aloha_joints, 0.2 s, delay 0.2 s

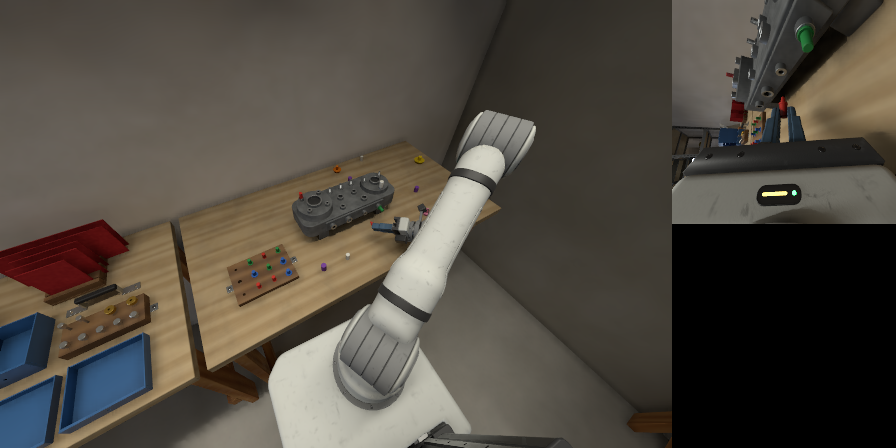R joints 63 50 119 74 74 -102, 421 -251 70, 72 61 -32, 3 -49 -87, 10. Torso joints 557. Base. Head -26 49. Camera -6 116 725, 59 -28 -76, -44 -90 0
[1.095, 0.865, 2.085, 1.286, 1.294, -1.781, 0.09, 0.557, 0.000, 0.000, 0.000, -0.452, 0.862]

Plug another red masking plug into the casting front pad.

[1.072, 0.864, 2.065, 1.302, 1.293, -1.757, 0.00, 0.557, 0.000, 0.000, 0.000, -0.452, 0.862]
